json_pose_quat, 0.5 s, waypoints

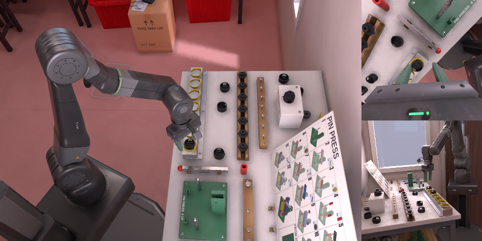R 348 -268 108, -1 -4 -100, -94 35 0, 56. Base. Camera -144 -662 1155, 44 36 -82, 50 -86 -11
{"arm": {"position": [0.348, -0.268, 0.108], "rotation": [0.018, 0.568, -0.823, 0.014], "gripper": 0.056}, "base": [0.000, 0.000, 0.000]}

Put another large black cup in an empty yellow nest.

{"arm": {"position": [0.344, -0.271, 0.108], "rotation": [-0.001, 0.576, -0.818, 0.003]}}
